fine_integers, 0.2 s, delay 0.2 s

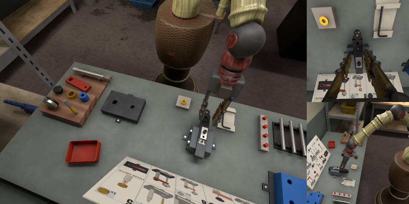R 640 332 113, 29 5 -96, -15 99 0, 36. Base. Camera 952 273 630, -45 -25 -86, -46 89 -1
64050,33184,11264,-2184,28363,361,3555,0,0,0

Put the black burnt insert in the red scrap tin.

60296,32623,10779,-1983,25755,593,3557,1,-4,1
